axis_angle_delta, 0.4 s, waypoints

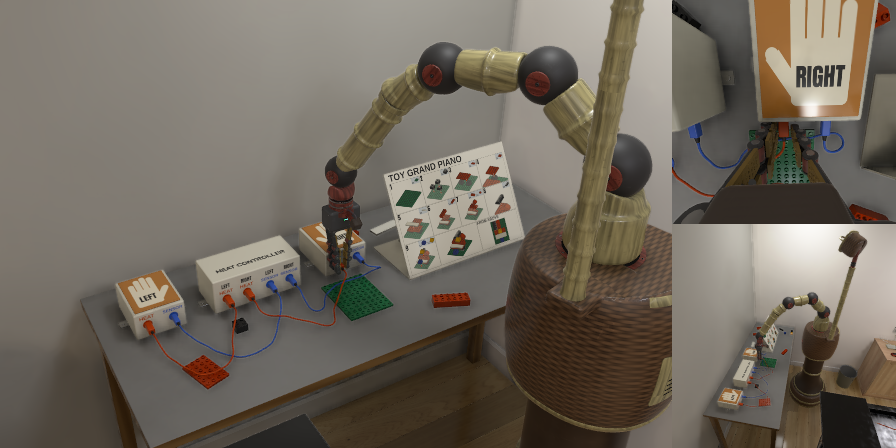R 667 173 54, 0 1 -100, -17 -99 -1, 22. Base. Camera -598 1282 1207, 65 -56 -52, -66 -75 0

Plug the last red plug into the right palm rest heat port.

position: -0.3 0.0 0.4; rotation: -0.83 -0.56 0.05 0.4; gripper: 3.3
base: 0.0 0.0 0.0
